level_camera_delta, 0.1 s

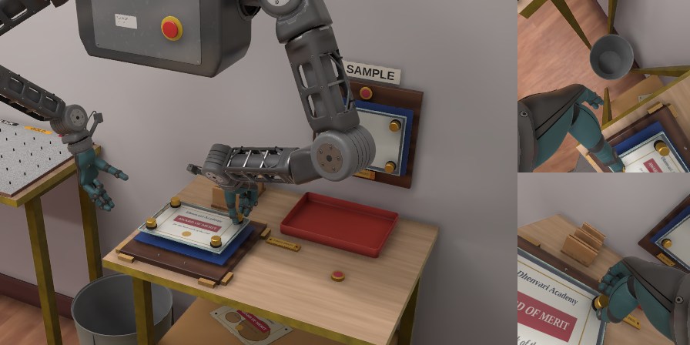R -38 954 1545, 0 100 -1, 50 1 87, 31, tips 9 24 124, 24 70 125, 6 70 125, -10 40 66. L -361 931 1617, 78 50 -37, 45 -87 -21, 96, tips 15 12 123, 24 -106 124, 6 -106 125, -10 -41 66. Base. Camera 1025, 1 47 88, 100 -1 0

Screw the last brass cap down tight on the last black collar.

R502498524501480501486t502514497i500500500m500500500r500500500 L500500502500500500500t500500500i500500501m500500500r500500500 B500500500
